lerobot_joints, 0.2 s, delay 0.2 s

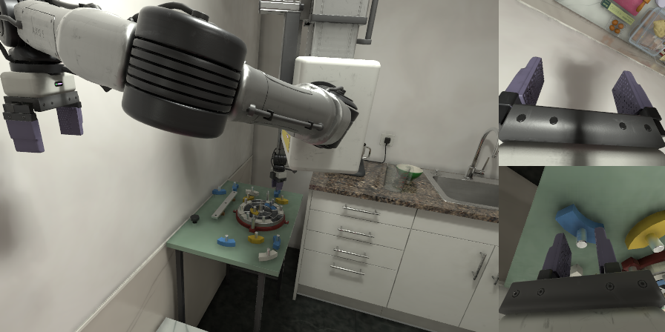R joints -9 79 -80 70 1 10 58, 28 -681 875, 1 0 -100, -49 87 0, 34. L joints 114 57 -101 95 104 -98 38, 525 358 1427, 0 0 -100, 0 100 0, 94. Torso joints 604. Base. Camera 183 814 1572, 1 -93 -36, -100 -3 6
{"right_j1.pos": -9.4, "right_j2.pos": 79.5, "right_j3.pos": -80.3, "right_j4.pos": 70.1, "right_j5.pos": 0.9, "right_j6.pos": 9.6, "right_j7.pos": 57.7, "right_grip.pos": 37, "left_j1.pos": 113.8, "left_j2.pos": 57.0, "left_j3.pos": -101.2, "left_j4.pos": 95.3, "left_j5.pos": 103.6, "left_j6.pos": -97.6, "left_j7.pos": 37.9, "left_grip.pos": 100, "t1.pos": 604.5, "forward.pos": 0.0, "left.pos": 0.0, "turn_left.pos": 0.0}

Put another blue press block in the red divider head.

{"right_j1.pos": -7.9, "right_j2.pos": 76.9, "right_j3.pos": -81.6, "right_j4.pos": 66.8, "right_j5.pos": -0.2, "right_j6.pos": 10.2, "right_j7.pos": 58.6, "right_grip.pos": 1, "left_j1.pos": 113.7, "left_j2.pos": 57.0, "left_j3.pos": -101.2, "left_j4.pos": 95.3, "left_j5.pos": 103.6, "left_j6.pos": -97.6, "left_j7.pos": 37.9, "left_grip.pos": 100, "t1.pos": 604.5, "forward.pos": 0.0, "left.pos": 0.0, "turn_left.pos": 0.0}
